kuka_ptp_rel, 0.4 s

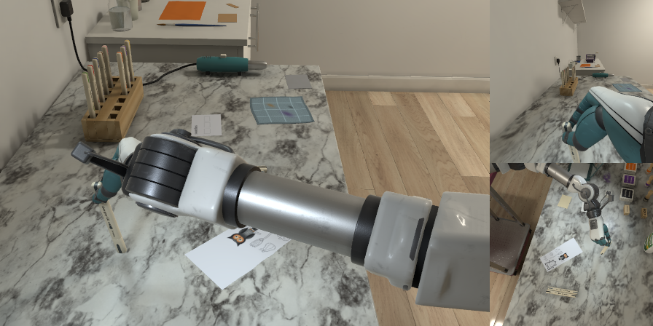R joints -47 89 -87 72 45 43 100, 1079 -83 146, 61 -16 -77, -7 -99 14, 1, tips 16 34 124, 16 55 125, 6 45 62, -11 43 56. Camera 858 467 575, 3 -83 -56, -100 -3 0

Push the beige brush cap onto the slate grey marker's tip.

PTP_REL {A1 -2.41, A2 0.82, A3 1.85, A4 1.54, A5 -4.87, A6 -11.78, A7 -15.01}
GRIP(0.0)
